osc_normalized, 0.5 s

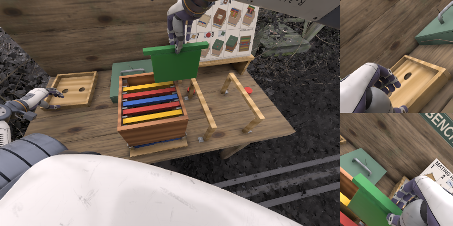R 500 131 351, 5 4 -100, 79 61 6, 15, tips 16 31 124, 21 62 126, 4 60 126, -13 57 122, -28 57 109. L 318 682 67, 42 7 -91, -89 -14 -42, 37, tips 15 -21 125, 21 -72 125, 4 -73 125, -12 -73 122, -28 -75 110. Base. Head 19 57. Camera 117 22 572, 52 17 -84, 32 -95 0

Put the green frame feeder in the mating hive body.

[-0.078, 0.623, -0.036, 0.000, 0.000, 0.000, 0.99, 0.000, 0.000, 0.000, 0.000, 0.000, 0.000, 0.000, 0.000, 0.000, 0.000, 0.000, 0.000, 0.000, 0.000, 0.000, 0.000, 0.000, 0.000, 0.000, 0.000, 0.000, 0.24, 0.000, 0.000, 0.000, 0.000, 0.000, 0.000, 0.000, 0.000, 0.000, 0.000, 0.000, 0.000, 0.000, 0.000, 0.000, 0.000, 0.000, 0.000, 0.000, 0.000]
